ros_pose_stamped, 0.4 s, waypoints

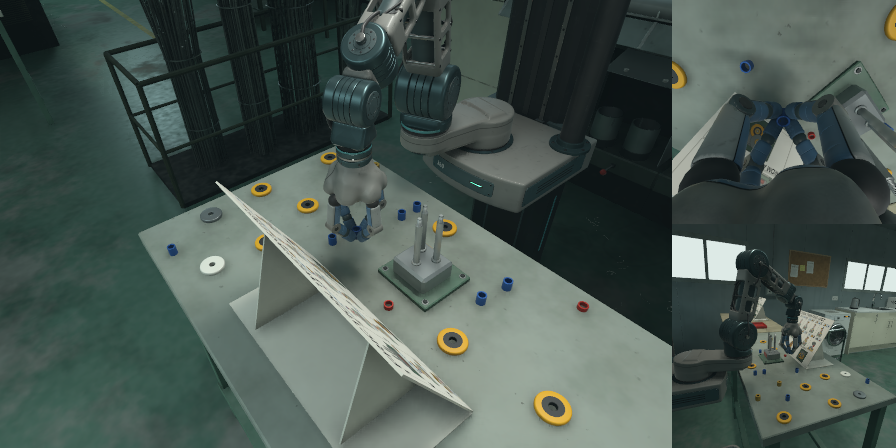R 516 90 939, 1 0 -100, 0 100 0, 12, tips 0 -16 156, 15 0 155, 0 14 155, -15 0 155. Base. Camera 894 598 1503, -41 -64 -65, -80 59 -6
pose: {position: {x: 0.5156, y: 0.0897, z: 0.9392}, orientation: {x: 0.001, y: 1.000, z: 0.001, w: 0.004}}
gripper: {position: 0.0116}
thumb: {thumb_x: 0.0000, thumb_y: -0.0164, thumb_z: 0.1558}
index: {index_x: 0.0154, index_y: 0.0000, index_z: 0.1553}
middle: {middle_x: 0.0000, middle_y: 0.0142, middle_z: 0.1554}
ring: {ring_x: -0.0152, ring_y: 0.0000, ring_z: 0.1553}
base: {forward: 0.0000, left: 0.0000, turn_left: 0.000}

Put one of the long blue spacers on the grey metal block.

pose: {position: {x: 0.4715, y: 0.1796, z: 1.0458}, orientation: {x: 0.000, y: 1.000, z: 0.000, w: 0.001}}
gripper: {position: 0.0000}
thumb: {thumb_x: 0.0000, thumb_y: 0.0006, thumb_z: 0.1463}
index: {index_x: -0.0099, index_y: 0.0000, index_z: 0.1395}
middle: {middle_x: 0.0000, middle_y: -0.0105, middle_z: 0.1398}
ring: {ring_x: 0.0100, ring_y: 0.0000, ring_z: 0.1395}
base: {forward: 0.0001, left: 0.0000, turn_left: 0.000}
